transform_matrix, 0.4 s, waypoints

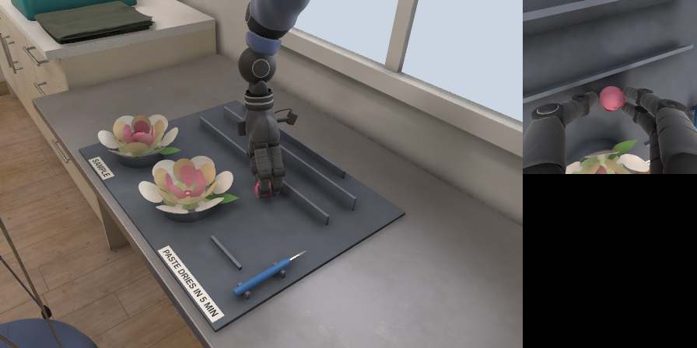R 533 -511 38, -14 -18 -97, -63 -75 22, 41, tips 0 -32 177, 15 31 178, -15 31 178. Base. Camera -132 -900 634, 69 41 -60, 53 -85 3
matrix: 0.768 -0.626 -0.136 0.533 -0.640 -0.748 -0.176 -0.511 0.008 0.223 -0.975 0.038; gripper: 0.041; thumb: 0.000 -0.032 0.177; index: 0.015 0.031 0.178; middle: -0.015 0.031 0.178
base: 0.000 0.000 0.000

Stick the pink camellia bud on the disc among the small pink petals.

matrix: 0.768 -0.626 -0.135 0.533 -0.640 -0.748 -0.176 -0.511 0.009 0.222 -0.975 0.038; gripper: 0.019; thumb: 0.000 -0.026 0.176; index: 0.015 0.026 0.178; middle: -0.015 0.026 0.178
